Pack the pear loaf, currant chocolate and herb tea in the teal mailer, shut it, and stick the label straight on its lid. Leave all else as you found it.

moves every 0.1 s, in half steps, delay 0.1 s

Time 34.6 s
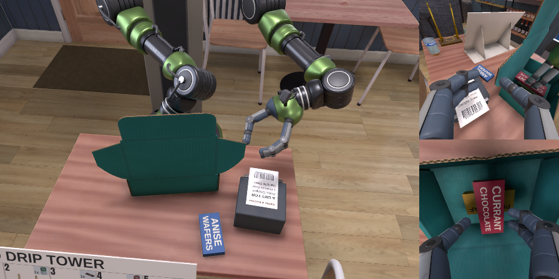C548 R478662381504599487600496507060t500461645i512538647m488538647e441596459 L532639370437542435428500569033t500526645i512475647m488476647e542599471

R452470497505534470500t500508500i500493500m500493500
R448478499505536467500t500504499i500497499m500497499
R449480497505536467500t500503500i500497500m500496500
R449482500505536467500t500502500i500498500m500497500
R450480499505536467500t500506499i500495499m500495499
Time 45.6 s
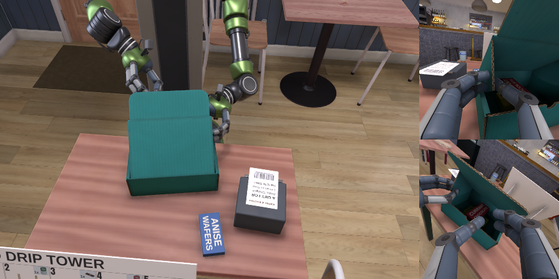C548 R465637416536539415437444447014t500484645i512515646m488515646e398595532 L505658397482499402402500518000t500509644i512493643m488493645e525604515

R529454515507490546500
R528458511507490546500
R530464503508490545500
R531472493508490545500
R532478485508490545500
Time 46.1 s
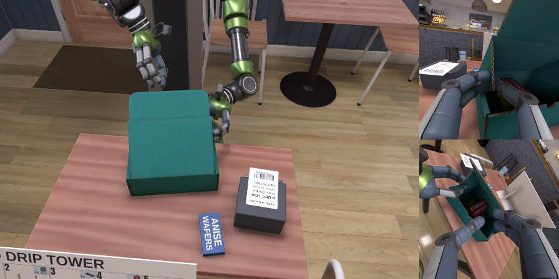C548 R470629419528552420460430440014t500484645i512515646m488515646e394598520 L505658397482499402402500518000t500509644i512493643m488493645e525604515

R533482481508490545500
R533482481508488545500
R533482481510488543500
R532484483508490542500
R525486487506492535500
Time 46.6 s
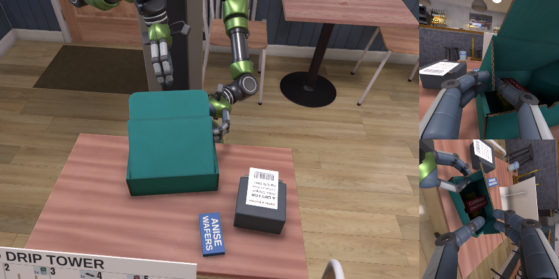C548 R477625415516564425489426434014t500484645i512515646m488515646e407604501 L505658397482499402402500518000t500509644i512493643m488493645e525604515

R518490492503494524500
R510494495502496513500
hold
hold
R497498500
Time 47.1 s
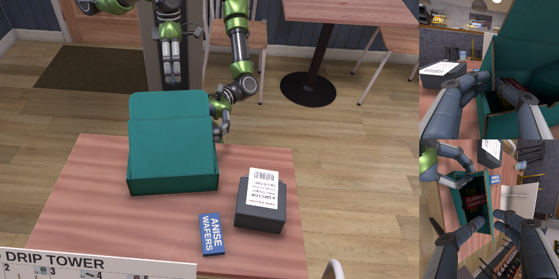C548 R481623413507568427504427432014t500484645i512515646m488515646e416605493 L505658397482499402402500518000t500509644i512493643m488493645e525604515

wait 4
R497500500
hold
hold
R498506496
R498514487501500501500
R499528477
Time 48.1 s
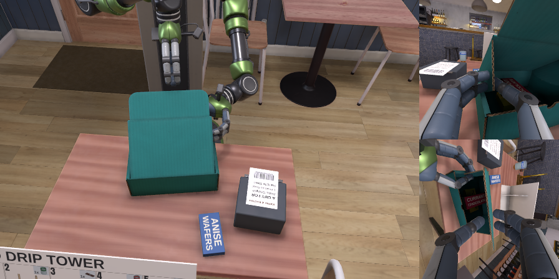C548 R480624412507568427504427432014t500484645i512515646m488515646e416605493 L505658397482499402402500518000t500509644i512493643m488493645e525604515

R500540473503500503500
R498554485
R496562502
R497572516
R498578520
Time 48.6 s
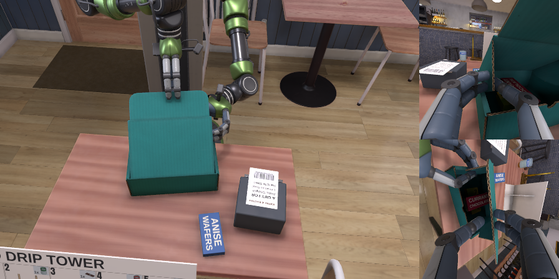C548 R480635409506569428505428431016t500484645i512516647m488517647e415605493 L505659397482500402402499518000t500509644i512493643m488492645e525604515

R498582511i500499500
R499580499501500501500
R499566489m500498500
R499548486
R499528489t500507498i500493498m500495499
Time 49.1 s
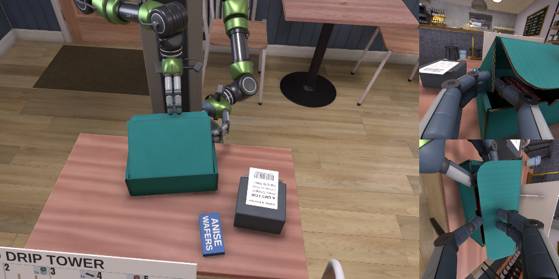C548 R480649409506569428506428431019t500482646i512520647m488516647e414605495 L505659397482500402402500518000t500508644i512494643m488492645e525604514

R498512496t500507497i500492497m500496498 Lt500490495i500508497m500506498
R499496504507500501500t500499500i500497500m500501500 L497498503t500496498i500503499m500502499
R498482511513500501500t500497501 L497498506t500501500i500499500m500499500
R498472517518500500500i500502501 Lt500502500i500498500m500498500
R498470517520500502500i500502501 L499500507t500503500i500497500m500497500
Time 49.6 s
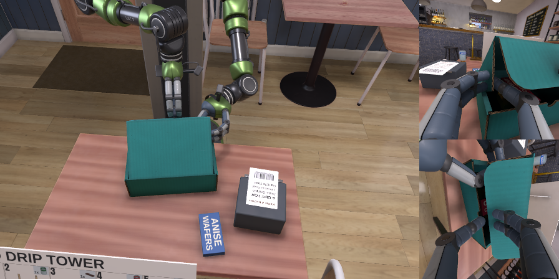C548 R480649410506573432506432427013t500484645i512514646m488515646e415605494 L505659397482500402402500518002t500510644i512492644m488490645e525604515

R499478513m500502501 Lt500503500i500497500m500497500
Ri500502501m500501501 L499500507t500503500m500497500
R500496503503500500500 L498498517t500503501i500497501m500496501
L499496534t500504501i500496502m500496501
L503492556506496500500i500496502
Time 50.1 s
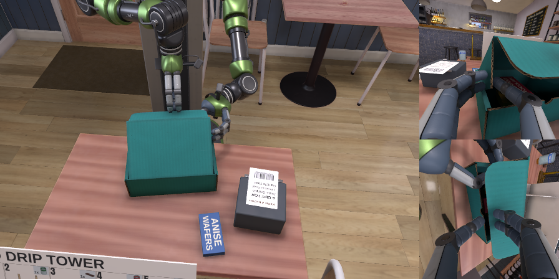C548 R480646412505578437506437423015t500484645i512515647m488516647e416605492 L505659399481500402402500519010t500514644i512488644m488486646e525604516

Rm500499500 L511488572508492500500t500503501i500496502
L528484562518486498500m500498500
L543482541525480499500
L556480515534476498500t500501500i500499500
L561484495537478498500t500504500i500495500m500496500
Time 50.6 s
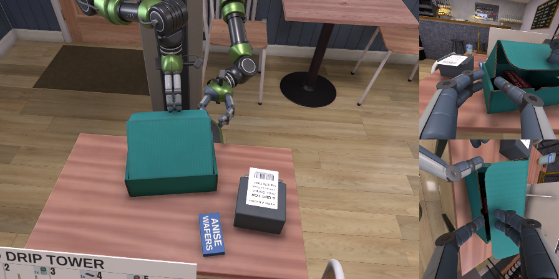C548 R480646412505578437506437423015t500484645i512516647m488516647e417605492 L510657410490512401401499510017t500517646i512484647m488483646e521600531

L560488463538488499500t500505500m500496500
Rm500499499 L557498433538500499500
L553506402538512502500t500506500i500494500m500494500
Ri500500499m500499499 L547512384540522503500t500504500i500496500m500496500
L540508377541528505500t500508500i500491500m500491500
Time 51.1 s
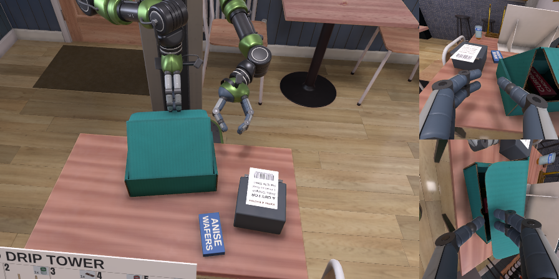C548 R480646412505578437506437423015t500484645i512516647m488515646e416605492 L523657396491541409400497509031t500525646i512477647m488477646e520603521

L531500378540530506500t500503500i500496500m500496500
Ri500499500m500501501 L512484387540530509500t500509500i500491500m500491500
L496470397539530511500t500504500i500496500m500496500
L482458403538530512500t500510500i500490500m500490500
L475454408538530512500t500503500i500497500m500497500
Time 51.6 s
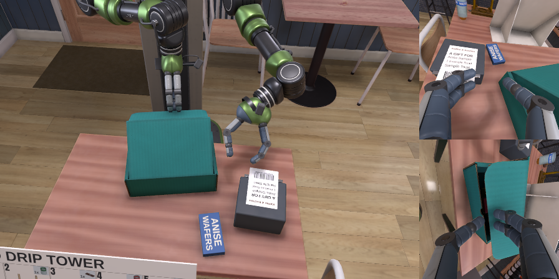C548 R480646412505578437506437423014t500484645i512515646m488515646e416605492 L525654372469563429405485528049t500534646i512467647m488467646e531604487

L467458414538528512500t500510500i500490500m500490500
Rm500502501 L455464425535528512500t500503500i500496500m500496500
L428482449530526511500t500511500i500489500m500489500
L402500472528524511500t500503500i500496500m500496500
L378518493523522510500t500511500i500490500m500489500
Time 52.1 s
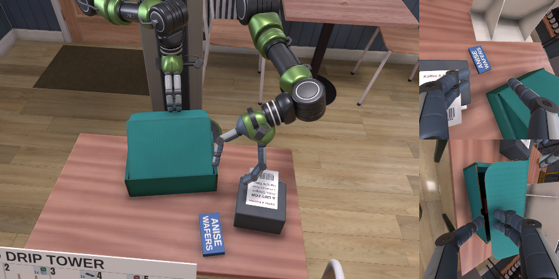C548 R480646412505578437506437423014t500484645i512515646m488515646e416605492 L515649359452573451413470540069t500544646i512458647m488458647e537597463

L367524502522520509500t500504500i500496500m500496500
L364528508519518509500t500511500i500489500m500489500
Rm500502501 L373528507519516509500
L397524507515514508500
L428514506512510505500
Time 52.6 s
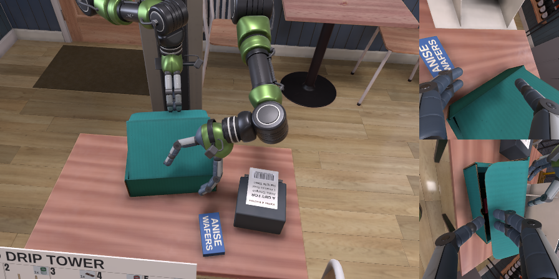C548 R480646412505578437506437423014t500484645i512515646m488515647e416605492 L488654359442576471422458546092t500555646i512446647m488446647e530590450

L461508505506506503500
hold
R499500501
hold
hold
Rm500502500
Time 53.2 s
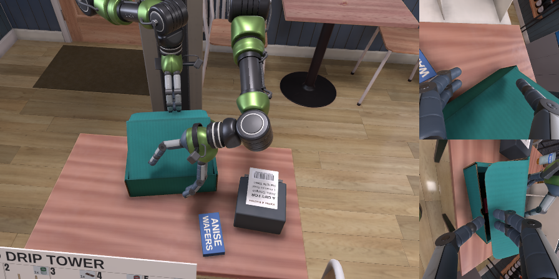C548 R480646412505578437506437423015t500484645i512515646m488516647e416605492 L481656360440576476424455547095t500556646i512445647m488445647e527586444

hold
L500498500
hold
L501498501
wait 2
Ri500500501m500501501
hold
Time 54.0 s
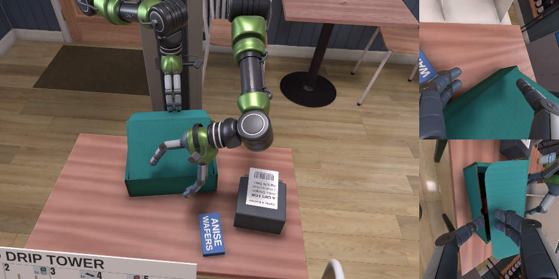C548 R480646412505578437506437423015t500484645i512515647m488516647e416605492 L481656360440576476424455547095t500556646i512445647m488445647e527586444

L498502509
Ri500501500 L494506522
L491512535
L490516542
R499500499497500500500m500499500 L492512536
R498502493493500499500 L496508523
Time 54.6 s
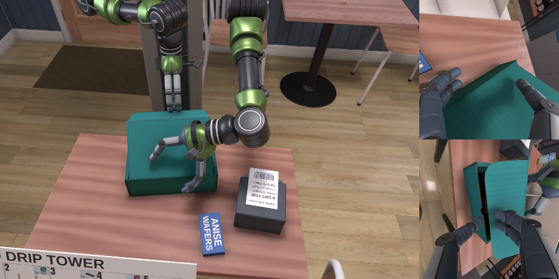C548 R480646412505577437506437423015t500484645i512516647m488516647e416605492 L480659365440576475424455547095t500556646i512445647m488445647e527591451

R496508486483500498500
R494518476473500497500 L499500504497502500500
R494530471470500497500
R497540470476500497500m500502501 L499500504496504499500
R500544473493500499500 L500500506494506497500
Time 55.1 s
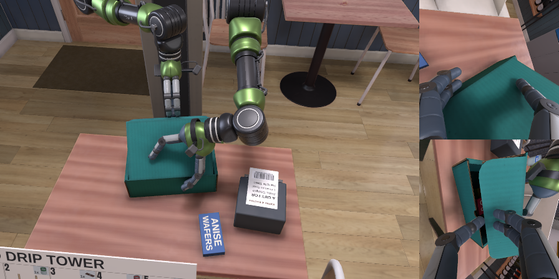C548 R479649408506567426506426433014t500484645i512515646m488514646e414605495 L480659367439576475424455548095t500556646i512445647m488445647e527591452

R500548476510500501500m500503501 L500502508491512495500
R500546482523500502500 L501504511487518494500
R500546492526500501500m500504501 L501506514483522492500t500500499
R499538504523500502500i500501501 L501508514481526491500
R498528514 L499510513481526491500
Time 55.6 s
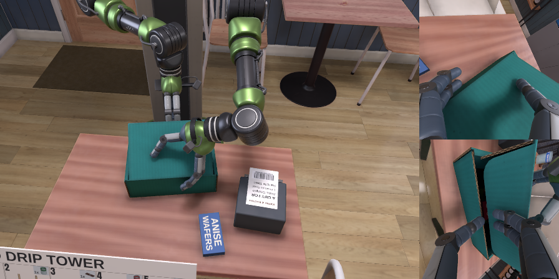C548 R479660404506574433506433426013t500484645i512514646m488514646e417605491 L480660368439575475429464561095t500557645i512445647m488445647e526591452

R490512523508502500500i500502501 L496516513481524491500
R476496533504508501500m500505501 L495524512484522491500
R457478539503516500500i500503501 L494530513487518494500
R433468542503526500500i500501500 L495528512491512495500
R426464535500530500500m500499500 L498524511t500500501
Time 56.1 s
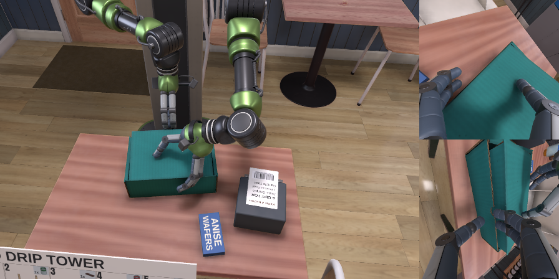C548 R475660410502577436502436423016t500484645i512516647m488518647e415605494 L479663369439575475437473572095t500557645i512445647m488445647e526590449

R433470524500528500500m500498499 L499518507
R455480511500518500500 L499512504
R478490504500510500500
R492496500m500499500
hold
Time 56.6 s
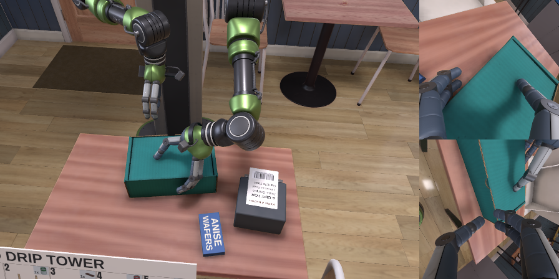C548 R464655414492577436490436424015t500484645i512516647m488516646e409604501 L479666370439575475438474574096t500557646i512445647m488444647e526588447

hold
hold
Lt500499500
hold
R500498503 Lt500499500
hold
Lt500498500m500501500
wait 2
R497498497503504497500 L499488501t500498501
R494496492508508494500 L501470499
R488492484513516488500 L507446498494502495500
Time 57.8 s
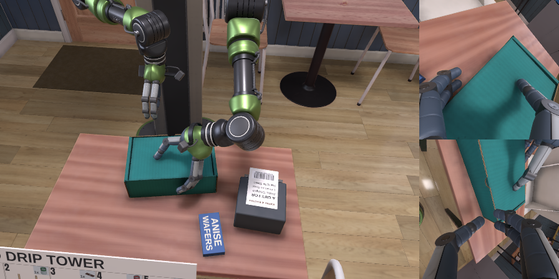C548 R463655414492577437489437423015t500484645i512516647m488516646e410605500 L479666370439576476438474574094t500556646i512445647m488445647e525589449

R482488476520522483500 L518430500488504492500t500496500i500503500m500505500
R478486470524528479500 L535436509481506486500t500489500i500511500m500512500
R475486467528530477500 L551452518473508479500m500512500
R475486465528532477500 L561466525467508474500t500489500i500511500m500512500
R474486466528532477500 L565476526466510472500t500489500i500511500m500512500
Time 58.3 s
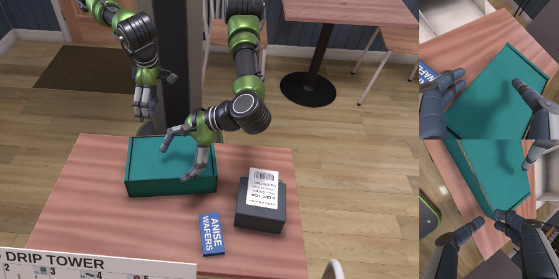C548 R459653408494587452468453418015t500484645i512516647m488516646e415605494 L486654371446578469439489578074t500546646i512454647m488456647e527596461

R474484463528532477500 L568478526464510471500t500489500i500512500m500512500
R472486465530532476500 L567480527464510471500t500488500i500512500m500512500
R475486465528532474500 L567484527464510471500t500488500i500512500m500512500
R479486463527534476500t500503500i500495500m500496500 L567490527464510471500t500488500i500513500m500511500
R492484455527532476500t500504500m500495500 L567496527464510471500t500496499i500503499m500503500
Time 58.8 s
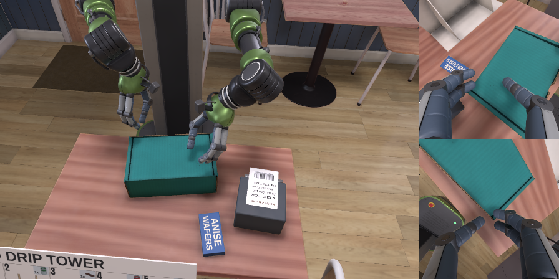C548 R455651401500596471445476420015t500484645i512516647m488516646e419605486 L499650375458578453445519581043t500531646i512469647m488471647e528601474

R505484446527532476500t500504500i500494500m500495500 L565502529462510471500t500488496i500509498m500509498
R516484437530530476500t500504500i500494500m500495500 L565506529463510470500t500496499i500503499m500502499
R523484432530530476500t500504500i500494500m500495500 L564508528463510470500t500489497i500509498m500508498
R527482430531530477500t500504500i500494500m500495500 L565510526464510471500t500503502i500501501m500500501
R529482432528532477500t500504500m500495500 L564512525464510471500t500497500i500503500m500503500
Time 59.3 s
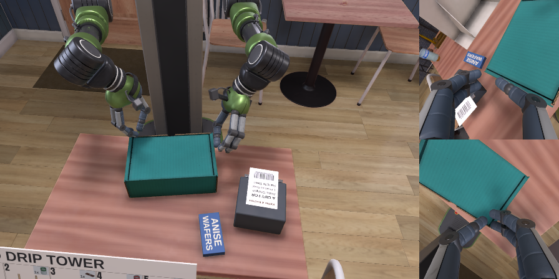C548 R457648389514599492424506435001t500490645i512507647m488508647e421601465 L515651381471569434460554574019t500517643i512481645m488481645e528605492

R529482432528532477500t500504500 L562516521464510471500t500505502i500498501m500497501
R529482432527532476500t500505498i500495498m500496498 L560522514463510470500m500498501
R527484433527532476500t500512494i500489495m500490495 L558530504463510470500t500504501
R526484435527530476500t500519489i500484491m500484492 L556538497463510470500
R521488446523526480500t500513493i500489494m500489495 L556542491463508472500
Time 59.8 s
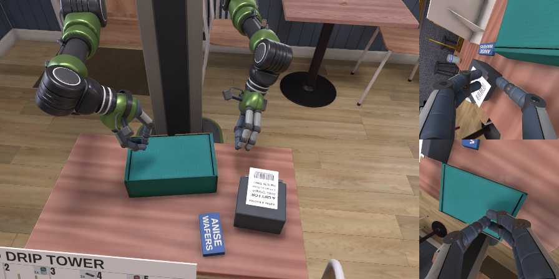C548 R463645376529595506415529456000t500495644i512503646m488503646e421595450 L527654383477557421477576561024t500521645i512480646m488479647e526605502

R518488459516520485500t500506497i500495497m500495498 L556544491463508472500
R510494477511512491500t500498501i500501501m500501501 L555542490463508472500
R504494490504506496500 L551540491466508472500
R500498500 L539530495473506479500
L530522497482504484500
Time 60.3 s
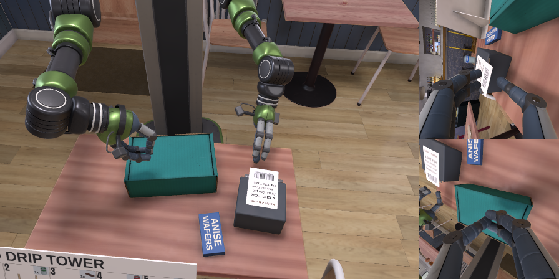C548 R466643367540591514414542472000t500495644i512503646m488503646e421590440 L538663380481538409498592539025t500522646i512479646m488479647e525605505

Ri500499499 L517510499490502491500
hold
L501500501
hold
hold
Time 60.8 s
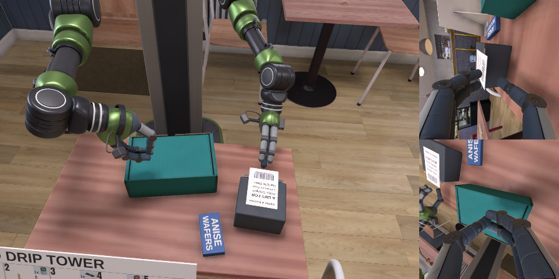C548 R466643367540591513414542472000t500494644i512503646m488503646e421590441 L542666380482531407506595531025t500522646i512479646m488479647e525605505

L500498492t500499500m500501500
L497498479t500496499i500502500m500504499
Rt500501500 L495498463t500497500m500504500
L492500455t500498500m500502500
L492500461t500494498i500505499m500504499
L494498473t500499500i500501500m500501500
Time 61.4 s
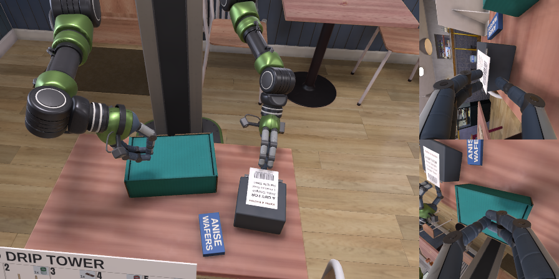C548 R466643367540591513414542472000t500495644i512503646m488503646e421590441 L542666374482531407506595531020t500519645i512481646m488482647e527605499

L498498487t500496499i500503499m500504499
L498498496t500501500i500500501m500501500
Lt500502501m500499501
Lt500498501i500502501m500502501
Li500505500m500504500
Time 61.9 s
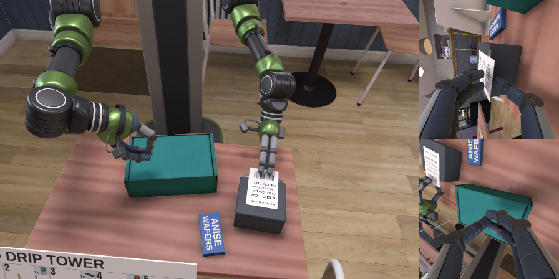C548 R466643367540591513414542472000t500495644i512503646m488503646e421590441 L541666371482531407506595531016t500517645i512483647m488484646e528605497

Lt500496500i500505500m500505500
Lt500495500i500505500m500505500
Lt500495500i500505500m500505500
Lt500495500i500505500m500505500
Lt500495500i500505500m500505500
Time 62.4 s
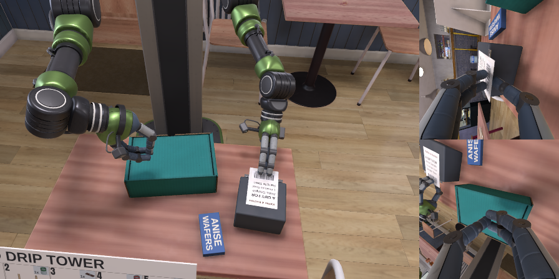C548 R466643367540591513414542472000t500495644i512503646m488503646e421590441 L541666371482531407506595531004t500511645i512489647m488490647e528605497

Lt500499500i500501500m500501500
Lt500497498i500503498m500503498
Lt500493496i500506497m500506497
L499498501t500490495i500508496m500508496
L500494503i500507497
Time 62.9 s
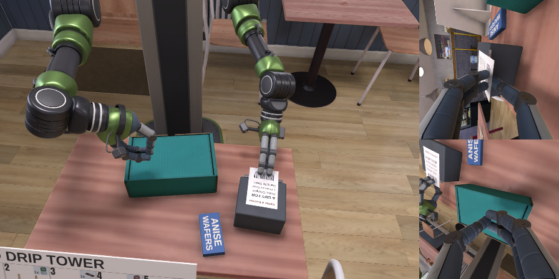C548 R466643367540591513414542472000t500495644i512503646m488503646e421590441 L541666371482531407506595531000t500508645i512493646m488493647e528605497

L499486504m500508496
L500470506i500507497
L500454508
L502432513m500508497
L499416516t500493497
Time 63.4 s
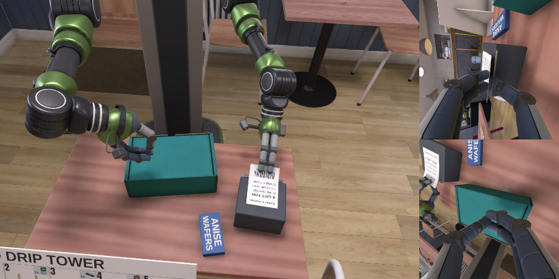C548 R466643367540591513414542472000t500495644i512503646m488503646e421590441 L541662371482531407506595531000t500506644i512493646m488493646e527605498

L490408518
L471414520500496500500
L436436523500492500500
L402462528500488500500
L377484532500486500500
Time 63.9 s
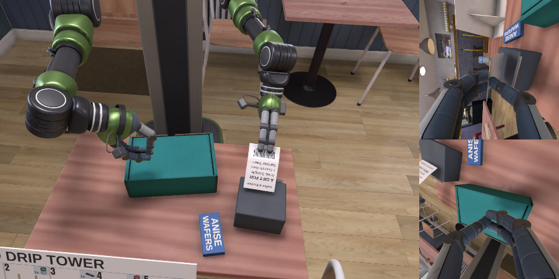C548 R466643367540591513414542472000t500495644i512503646m488503646e421590441 L537645375484532407505595531000t500506644i512493646m488493646e525605505

L367494534500486500500
L363498536501486501500
L362500535501486501500
L362500535501484501500
L363502533501484501500
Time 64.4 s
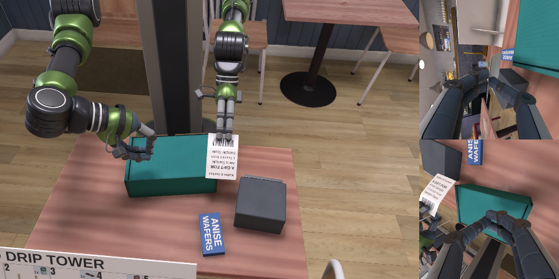C548 R466643367540591513414542472000t500495644i512503646m488503646e421590441 L507643382495533406502594533000t500506644i512493646m488493646e530604513

L366502533501484501500
L373502531501486501500
L397500526501488501500
L426500520
L461498511
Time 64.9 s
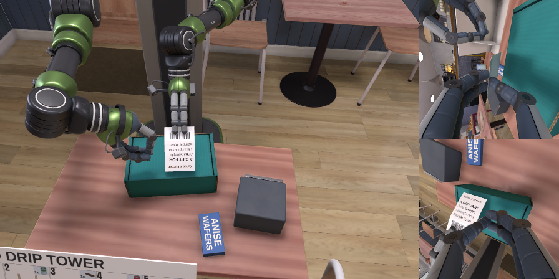C548 R466643367540591513414542472000t500495644i512503646m488503646e421590441 L481644388506534406498594534000t500506644i512493646m488493646e529605504

L483500507
L497498503500500500500
hold
hold
hold
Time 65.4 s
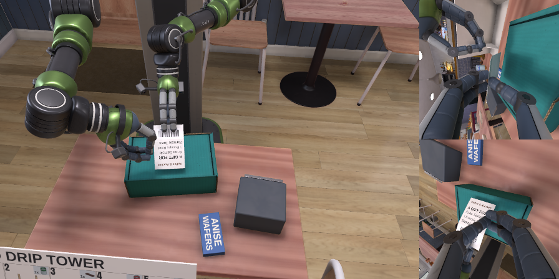C548 R466643367540591513414542472000t500495644i512503646m488503646e421590441 L478644389506534406497594534000t500506644i512493646m488493646e528605503

L500506500503500500500
L501516499
L500526500510500501500
L500534506518500500500
L499534513530500503500t500494498i500508497m500508496
R501500501 L500534518536500502500
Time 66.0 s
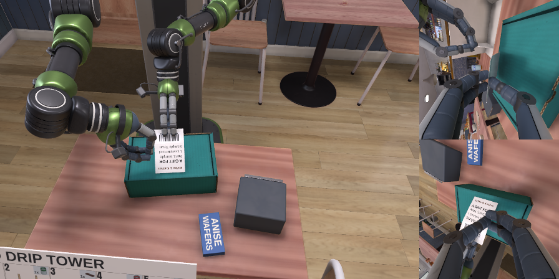C548 R466643367540591513414542472000t500495644i512503646m488503646e421590441 L478650389506543410497590543000t500506644i512493646m488493646e527605501

R509508505 L498526517540500503500
R519522512 L498524514541500502500
R538544521 L499520510541500502500
R551564527 L500518506540500503500
R557574529 L500514503531500504500
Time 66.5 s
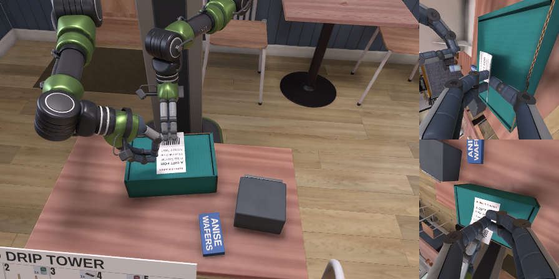C548 R470647369540591513414543472000t500495644i512503646m488503646e422590441 L478655392505565424496576565000t500507644i512494646m488494646e523605496

R551574527 L500510503523500502500
R535562518 L500504503513500501500
R519548512
R506532505
R502520504
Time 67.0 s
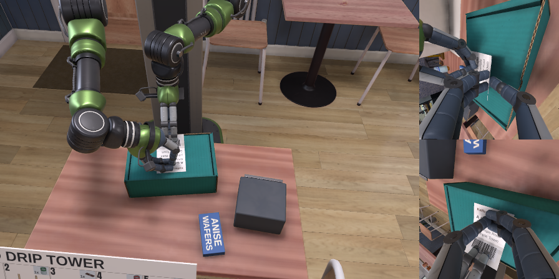C548 R478661373540590513414543472000t500494645i512502645m488502645e426589441 L478657393504575434495566575000t500507645i512494646m488494646e520604491

hold
R502512504 L500500500
Ri500501501
hold
hold
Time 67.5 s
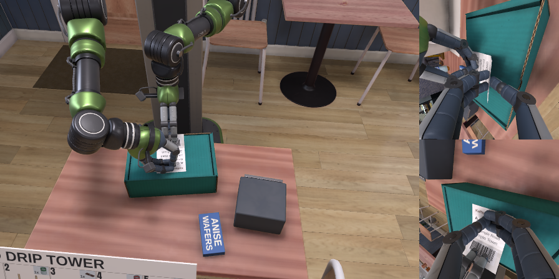C548 R478662373541591513414543472000t500493645i512500644m488500645e426589440 L478657393504575434495567574000t500507645i512494646m488494646e520604491

Ri500502501
hold
Lt500495498i500506498m500506498
Rm500503501 Lt500498499i500502499m500502499
Rt500501499 L500500503t500501500i500499500m500499500
Ri500503502 Lt500502500i500498500m500498500
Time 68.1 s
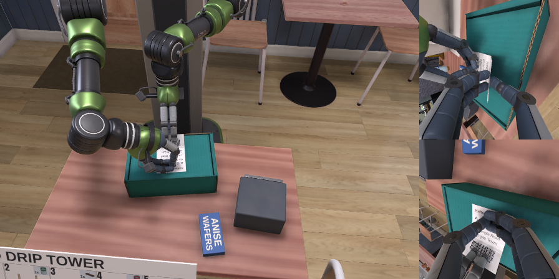C548 R478662373541591513414543472000t500493645i512500644m488500645e426589440 L478657393504575434495567574000t500507645i512493646m488493646e520604491

Lt500504500i500496500m500496500
Lt500505500i500495500m500495500
Lt500511500i500491500m500491500
Lt500511500
Lt500510500m500494500
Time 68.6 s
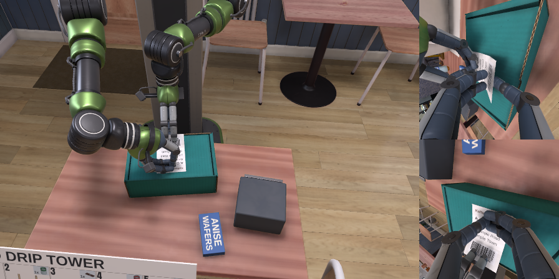C548 R478662373541591513414543472000t500493644i512500644m488500644e426589440 L478657393504575434495567574008t500513645i512488646m488488646e520604491

Lt500507500i500497500
Ri500504502 L502498504
Rt500501500 Lt500503500
L500498508t500501501
Rm500504502 L501500514t500500501
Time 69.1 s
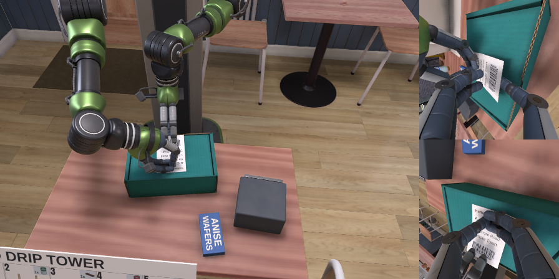C548 R478662373541590513414543472000t500493644i512500644m488500644e426589440 L478657392504574433495567574024t500523645i512482646m488482646e520604491

L500500521503500500500t500499501
Rt500501499 L499500528t500499500
L499498537506500500500t500499500
Ri500505502 L499498537504500501500
Rt500501500 L500500530504500501500t500498499
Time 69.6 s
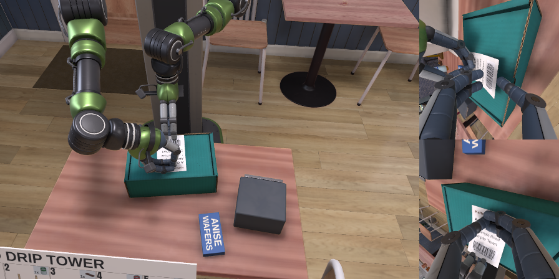C548 R478662373541590513414543472000t500492644i512500644m488500644e426589440 L477657396504575434495566575022t500521646i512482646m488482646e522605493

hold
hold
L500500503t500499500
hold
Rt500500499m500504502
hold
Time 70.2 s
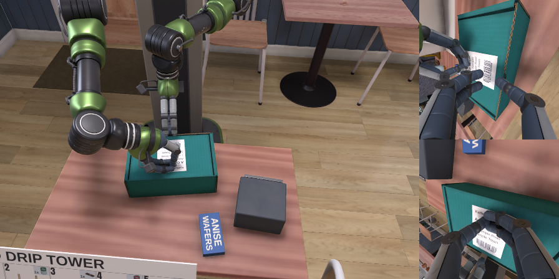C548 R478662373541590513414543472000t500492644i512500644m488500644e426589440 L477657400504577436494564576020t500519645i512482646m488482646e523605495

R500496506 L505498507t500505500i500495500m500495500
R500476508 L510494519497502503500
R499466528i500505502 L525488541492506506500t500508500i500492500m500492500
R495468557t500500501 L542478564487512512500t500507500i500493500m500493500
R494494570t500503500i500499500m500499500 L564472581481516515500t500507500i500493500m500492500
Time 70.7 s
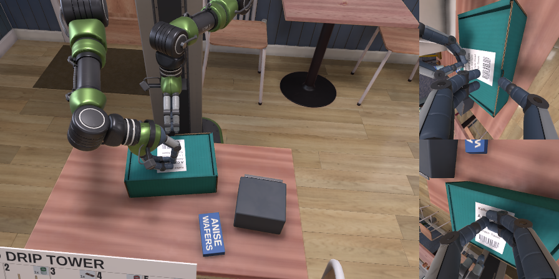C548 R478659374540591513414542472000t500492643i512504645m488504646e426591443 L479656403501575434495566575032t500525645i512476646m488476646e525605498

R496526558t500507498i500495498m500496498 L581466583478520518500t500508500i500492500m500492500
R499538531t500509496i500493497m500494497 L592464577478520518500t500507500i500493500m500493500
R501530511t500505498i500496498m500496498 L599464567480522520500t500508500i500491500m500492500
Rt500499501i500500501m500500501 L587470553483518517500t500506500i500494500
R499508501m500501501 L566476540484514512500
